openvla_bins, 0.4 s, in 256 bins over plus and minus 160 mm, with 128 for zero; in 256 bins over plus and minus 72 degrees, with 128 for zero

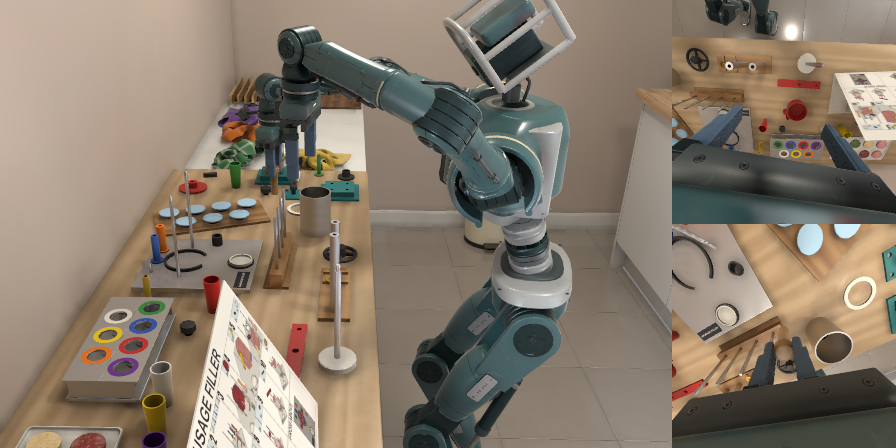R -156 -138 1711, 0 90 44, 29 -42 86, 24. L -63 -116 1248, -1 90 43, -22 42 -88, 110. Base. Camera 826, 1 -90 -43

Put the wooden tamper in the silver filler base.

128 128 128 128 128 128 1 128 128 128 128 128 128 255 152 141 128
